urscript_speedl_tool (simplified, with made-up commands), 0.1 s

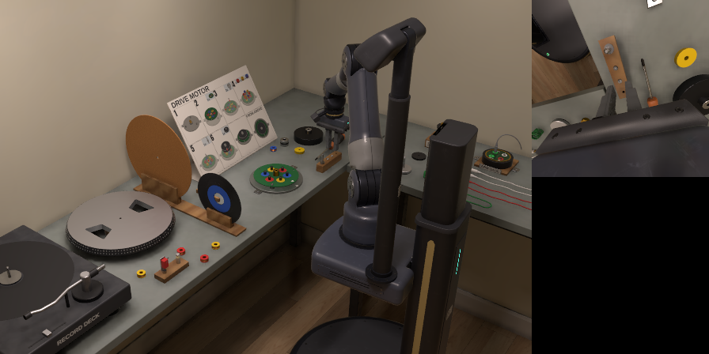R 233 1191 2200, 0 100 0, -80 0 60, 20. Base. Camera 1261, 0 51 86, 100 0 0

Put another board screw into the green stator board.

speedl(in_tool([0.003, -0.001, 0.055, 0.00, 0.00, 0.00]), a=5)
rq_move(209)
set_base([0.000, 0.000, 0.00])
